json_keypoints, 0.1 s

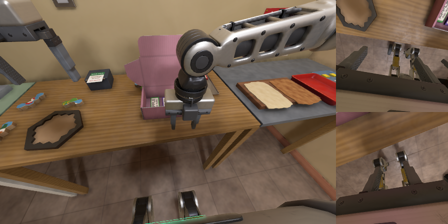R 315 -77 928, 0 0 -100, -7 -100 0, 52. L 369 237 1081, 0 0 -100, 0 -100 0, 110. Base. Head -6 48. Camera 118 -8 1213, 66 -7 -74, -11 -99 0
{"right": {"points": [315.2, -77.6, 1047.8, 317.5, -41.7, 927.8, 312.5, -113.2, 927.8]}, "left": {"points": [369.5, 237.2, 1201.1, 369.4, 172.2, 1081.1, 369.4, 302.2, 1081.1]}, "base": [0.0, 0.0, 0.000], "head": [-0.106, 0.839]}

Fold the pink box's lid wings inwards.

{"right": {"points": [324.4, -84.7, 1053.8, 325.7, -59.9, 934.0, 324.9, -107.5, 933.6]}, "left": {"points": [376.2, 237.9, 1198.0, 377.0, 190.5, 1078.9, 381.0, 280.4, 1077.2]}, "base": [0.2, 0.0, 0.000]}
